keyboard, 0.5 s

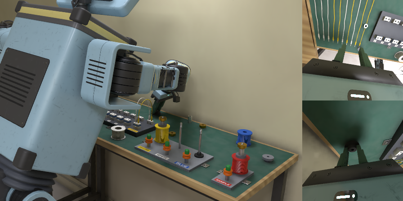R 43 578 1681, -32 90 29, -66 1 -75, 26. L -318 444 1672, -1 100 0, 73 0 -68, 39. Base. Camera 605, 1 30 95, 100 -3 0

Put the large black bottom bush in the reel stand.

R> d15 r40 s60 q18 x25
